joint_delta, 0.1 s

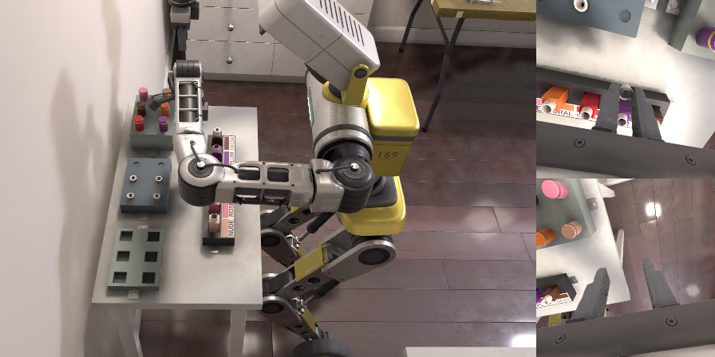R joints 135 61 -125 99 -69 93 -149, 424 -342 205, 0 0 -100, 0 -100 0, 40. L joints 92 5 -85 91 91 -95 86, 391 -57 118, 1 0 -100, 0 -100 0, 15. Torso joints 334. Base. Camera 301 938 1153, -8 -64 -76, -100 3 8

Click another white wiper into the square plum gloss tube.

R498501499501498498501500 L500494503578512499586485 T501 B500500500
